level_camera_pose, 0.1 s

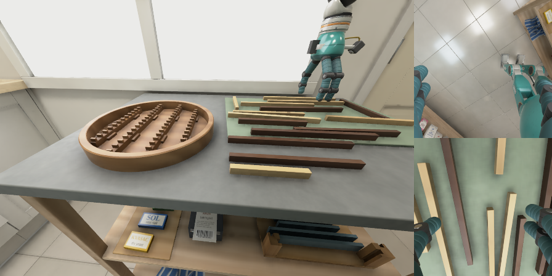R 327 110 438, -1 100 -10, -9 -10 -99, 103, tips 0 -61 146, 12 59 146, -12 59 147. L -433 -117 -230, 1 100 0, 69 -1 72, 126, tips 0 75 145, 12 -74 147, -12 -74 147. Base. Head -46 33. Camera 196, 0 54 84, 100 0 0
R582527360499600490491490401103t500500500i500500500m500500500 L392471192501600500569499572126t500500500i500500500m500500500 B500500500 E500500

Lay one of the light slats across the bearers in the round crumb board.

R580528362499600492491492401087t500505500i500487500m500488500
